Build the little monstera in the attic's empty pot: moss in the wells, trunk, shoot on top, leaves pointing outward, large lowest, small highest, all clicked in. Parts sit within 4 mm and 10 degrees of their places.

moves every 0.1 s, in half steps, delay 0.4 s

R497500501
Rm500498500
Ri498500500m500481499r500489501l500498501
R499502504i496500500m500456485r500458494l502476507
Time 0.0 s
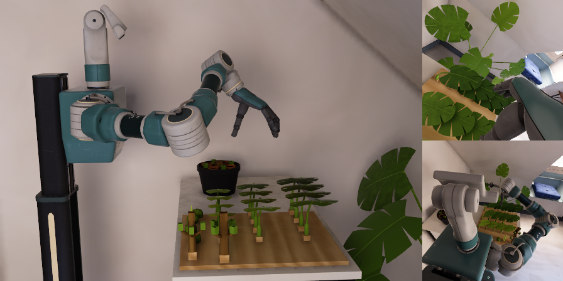C511 R532567630500600501600500497096t515488623i521606624m504606625r487607622l472604602e485553558

Ri495500500m502445462r502437467l506446496
Rm502460456r503450448l507439468
Ri498500500l505462455
Rl501489465
Rm500499494l500500486
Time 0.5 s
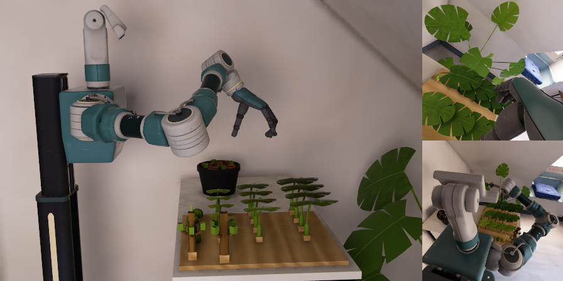C511 R532567630500600501600500497086t515488623i518605624m504572617r487576620l473589608e485553558

Rm500500495r500501495l501500495
R497494503l501501497
R497482503l500501497e500482500
R497464501r500500499l500501499e500466500
R497452501e502454501
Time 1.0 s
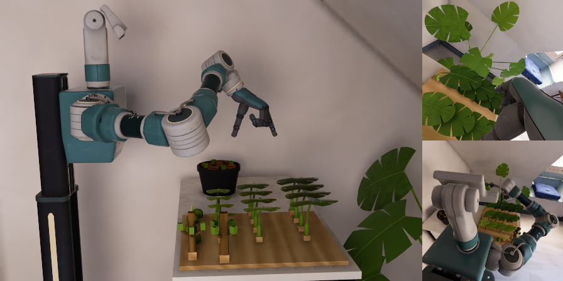C511 R532567630500600501600500497072t515488623i515605624m506543577r490540570l478538563e485553558

R497452501e502452501
R499452504e500452500
R499460502e500458500
R499466502e500464500
R497474501e501470498
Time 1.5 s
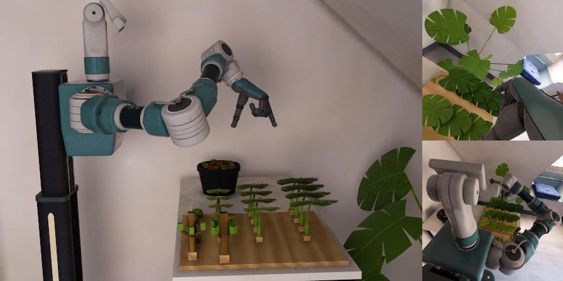C511 R532557630500600501600500497072t515488623i515605624m506544574r490540566l479539560e485545559

R497486503e499480497
hold
hold
hold
hold
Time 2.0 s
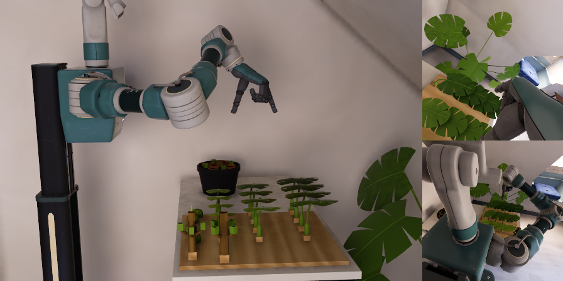C511 R532549630500600501600500497072t515488623i515606624m506544574r490540566l479539560e485537558

hold
R497502503
R496504505506500502500
R493510508511500506500
R491514512516502510500
R488520515520502514500e491512490
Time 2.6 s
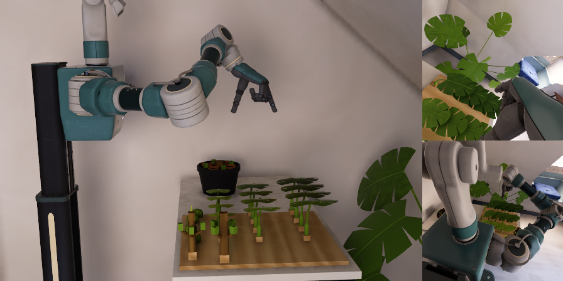C511 R532549630500600501600500497072t515488623i515606624m506544574r490540566l479539560e485536558

R484522520527504519500e488516485
R482522521533504521500e483522481
R478522524538506525500e482530480
R475514527545508529500e478530479
R471514532550510533500e476538478
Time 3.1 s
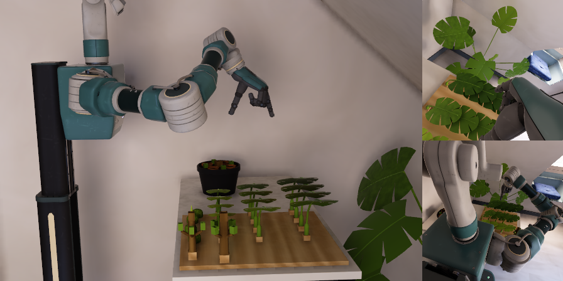C511 R530553633492599514600509496072t515488623i515606624m506544574r490540566l479539560e484539557

R471504532553512536500e474538478
R469494533556514540500e472534477
R467482533561516544500e470534478
R467470531563516549500e466536477
R471454528565514549500e467532479
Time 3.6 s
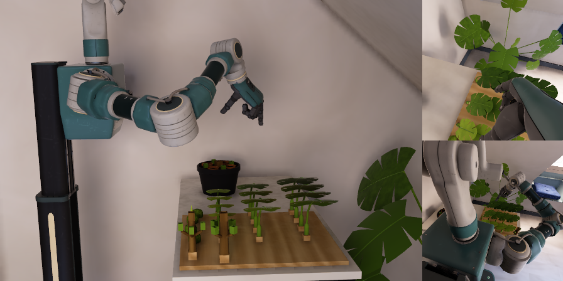C511 R523556641471581551594535498072t515488623i515606624m506544574r490540566l479539560e479546552

R474440525567514550500e468530482
R478430520568512553500e469530485
R483420513570510553500e471530487
R489412502572510554500e473530492
R496406492572510554500e473530492
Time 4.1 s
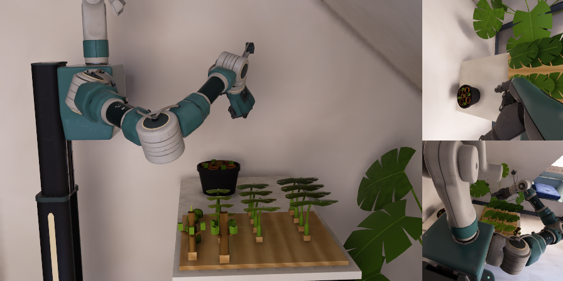C511 R515546650457526587573567516072t515488623i515606624m506544574r490540566l479539560e472555547

R504408482569508555500e475528493
R517414472569508557500e478528496
R529424462568510559500e478526496
R538440454564512564500e477528498
R549462448560512569500e477530500
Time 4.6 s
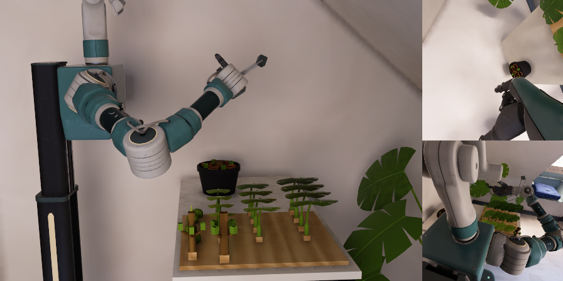C511 R514518650475445580537571561072t515488623i515606624m506544574r490540566l479539560e463563543

R557486444557510572500e477530500
R562510446552510574500e478526501
R563532451546508579500e478526501
R557554459541506581500e478524501
R545574470534504581500
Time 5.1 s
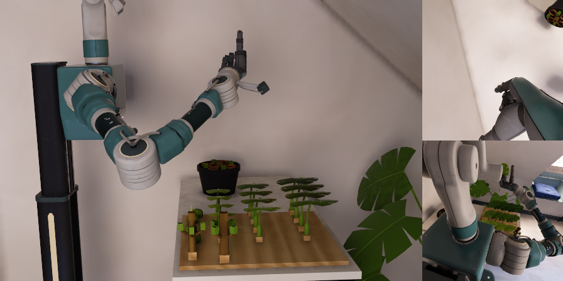C511 R528503635527411537511541591072t515488623i515606624m506544574r490540566l479539560e457569542

R532590482528500581500
R519600490526498580500e478522503
R505606498520496580500e477524504
R488612504515492580500e476520502
R473612503511490581500e475512497
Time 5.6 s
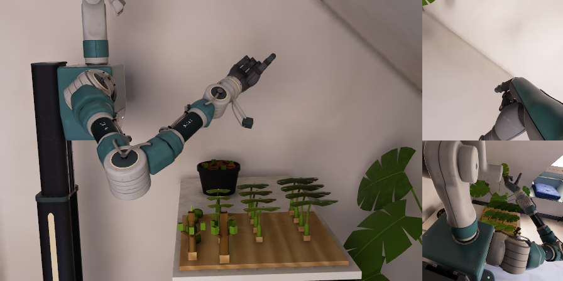C511 R543517624579440509498512599072t515488623i515606624m506544574r490540566l479539560e453574542

R461610496507492581500e473508492
R450602486502494577500e471504492
R442588477500496570500e470500489
R441576468498498563500e472498490
R444562462496500558500e474494489
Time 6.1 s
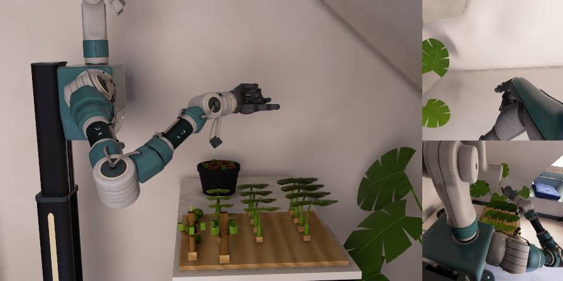C511 R542548623599506510491493599072t515488623i515606624m506544574r490540566l479539560e446579542

R443552458493502553500e477492487
R444542456491504548500e479490488
R446534457491504543500e481492489
R451526461491504537500e483490489
R454522464492504533500e484490490
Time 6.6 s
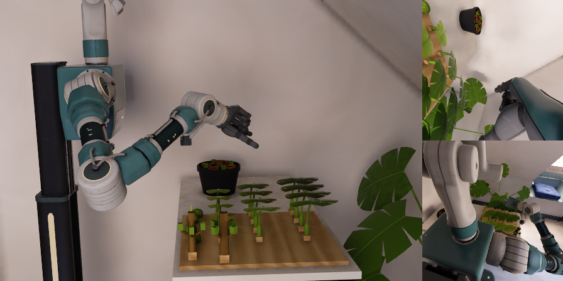C511 R528570615579560511494489599072t515488623i515606624m506544574r490540566l479539560e438579539

R459516468492504529500e486492493
R463510472494504523500e488492493
R468508476495502519500e489492494
R473508481495502515500e493494495
R481504489496502511500e496498499
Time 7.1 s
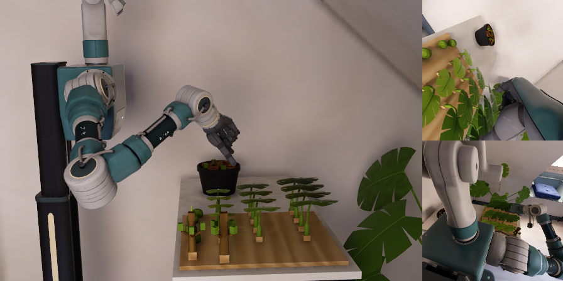C511 R513579603554584504500495600072t515488623i515606624m506544574r490540566l479539560e433577536

R488502493497500508500
R494502498499500504500
hold
hold
hold
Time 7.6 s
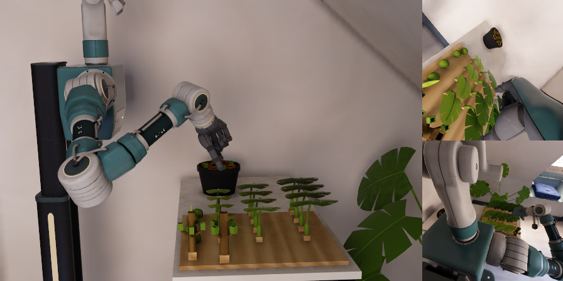C511 R506580598542591499503499600072t515488623i515606624m506544574r490540566l479539560e430576535

hold
hold
hold
R498502506
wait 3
B500501501
B498508510
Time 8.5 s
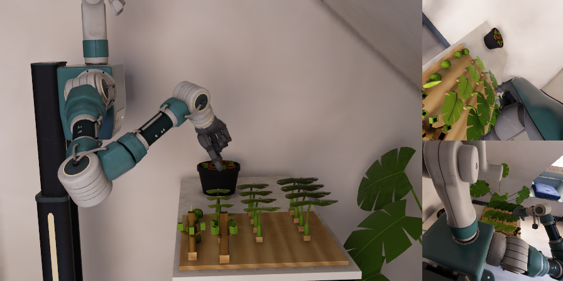C511 R506581598541591499503500600072t515488623i515606624m506544574r490540566l479539560e430575535

B495519526
R498500506 B491532544
B489543557
B486551566
B485553571
B485552570
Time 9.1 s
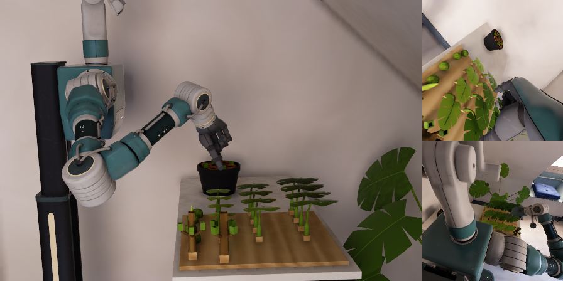C511 R507581603541591501500499600072t515488623i515606624m506544574r490540566l479539560e433576539

B486548565
B488541554
B491530541
B495517524
hold
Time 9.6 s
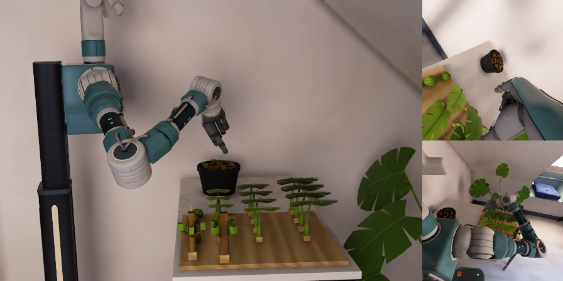C511 R507581655539591510476500597072t515488623i515606624m506544574r490540566l479539560e451575574

hold
hold
hold
hold
hold
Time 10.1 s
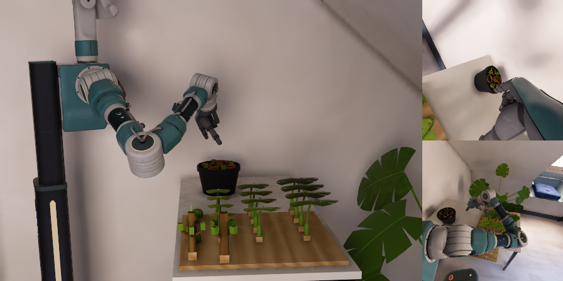C511 R501581682538591514464500593072t515488623i515606624m506544574r490540566l479539560e456575594

hold
hold
R487516500499500504500t500502500i500499500
R477534498497500508500t500507502i500493502
R465554496496498511500t500512501i500489501
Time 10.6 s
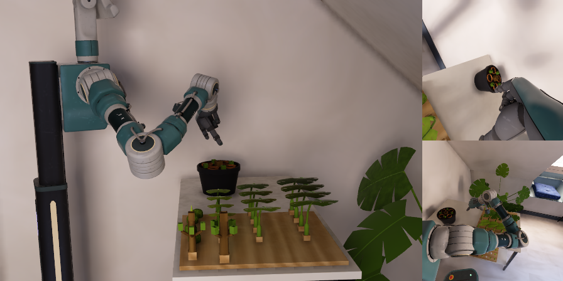C511 R502581681538591515464500593072t515488623i515606624m506544574r490540566l479539560e456575594

R459566496495498515500t500515501i500485501
R453576495492498516500i500488500
R448584496492498516500t500510500i500488500
R447590493495500515500t500507500i500495500
R450592492497500509500t500515499i500486499m500500499r500500499l500500499e439524493
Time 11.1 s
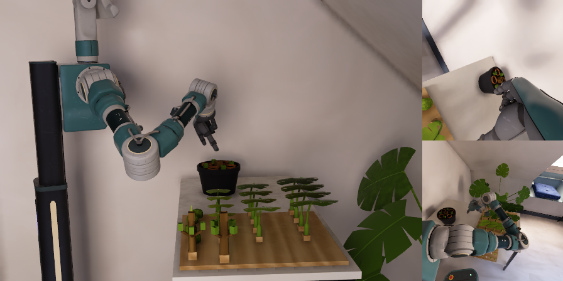C511 R498587680533593513464500593062t515494625i515598625m506544574r490540566l479539560e452577593

R458594491500502500500t500500499i500498500m501500500r500499500e428526493
R471592492503504491500t500502500i500498500r499500500e420526496
R492582493506502483500m500500501r500500501
R510568495508500477500
R520552499508500479500
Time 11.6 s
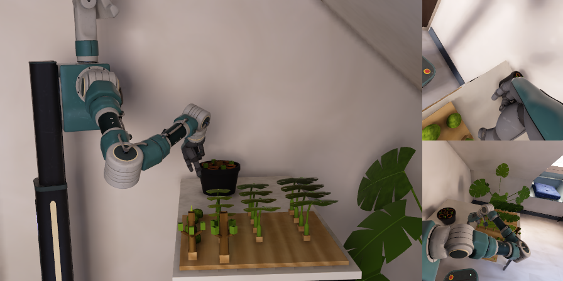C511 R484611678521597508463500593031t515515624i515578625m506544574r490540566l479539560e436583590

R519536501506498483500
R513518500502498490500r500500499
R504506501
hold
hold
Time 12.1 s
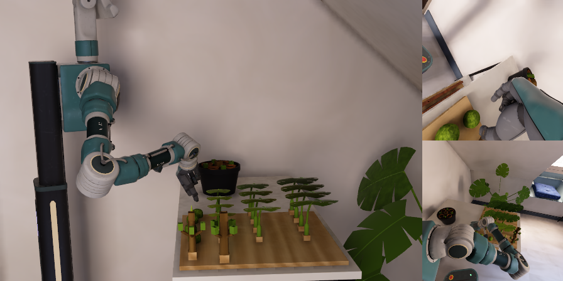C511 R484628676534593513464500593033t515514625i515579625m506544575r490540567l479539559e424588590

Rl500500501
hold
R502502501
hold
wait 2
R498514499
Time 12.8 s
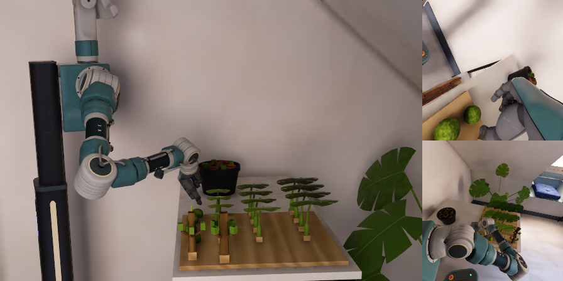C511 R486630676538591514464500593032t515514625i515579625m506544575r490540566l479539560e423588591

R499530497502500501500
R499540497
R499540497
R499534497
R501528498
R500516500
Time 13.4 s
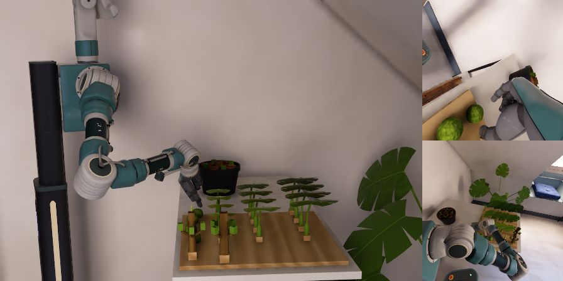C511 R487633676538591515464500593032t515514625i515579625m506544575r490540566l479539560e422589591

hold
hold
Rt500505500i500495500
hold
Rt500505500i500495500
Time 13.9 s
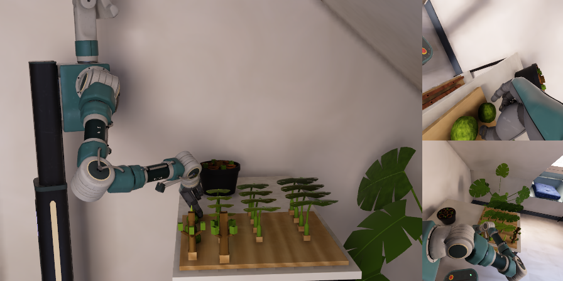C511 R487641675537591515464499593032t515514625i515579625m506544575r490540566l479539560e420591593

Rt500505500i500495500
Rt500504500i500495500
Rt500505500i500495500
Rt500505500i500495500
Rt500504499i500496499m500500499l500500499
Rt500507498i500492498m500500497r500500497l501500497
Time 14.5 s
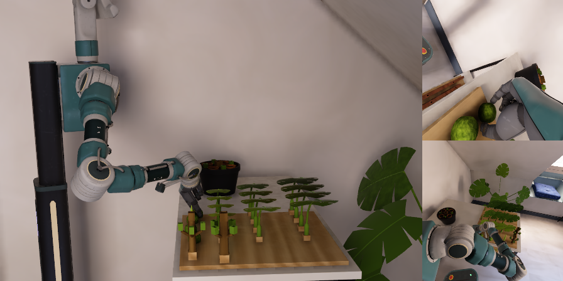C511 R487641675537591515464499593024t515520625i516573625m506544575r490540566l479539560e420591593

Rt501508498i501492498
R499496502t501510498i501491498m500500497r500500497l501501497
R499484502t500509498m500500497r500500497l501500497
R500470506501502498500m500500497r500500497l500500498
R503460516m500500497r500500497l500500498e510500502
R508452535500502500500e527510512
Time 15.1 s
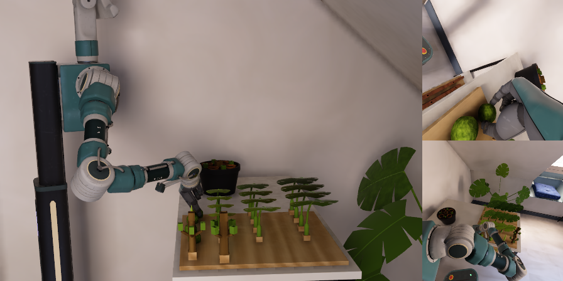C511 R487641675537591515464499593018t515523624i516569625m506544571r490540563l479539557e420591593

R515448557500504500500m500500497r500501497l500501498e545524527
R520450573500506500500e561534544
R522452587500508500500m500500497l500501498e569544561
R525454594500508500500m500500497r499501499e574546576
R526458599500508500500e574544589
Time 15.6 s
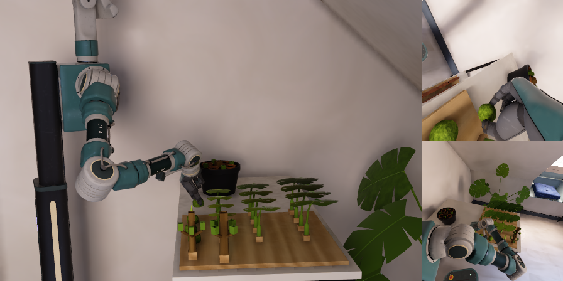C511 R488631680538591515465499594017t515525624i515569625m506544568r491540559l479540554e423591593

R526462599500508500500m500501498r499501499l500501499e571538596
R525464601500508500500e569530602
R525464601500508500500e566522605
R525466601500508500500r500502499e560514605
R526468599500508500500e555506605
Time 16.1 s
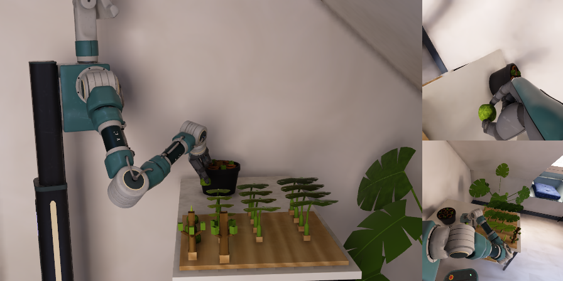C511 R495618706539591512472499596016t515525624i515568625m506544563r490542557l478541552e445603615

R525470601500508500500
R526474603501510498500
R526478603501510498500
R524486603501508498500
R524496604501508498500e540466576
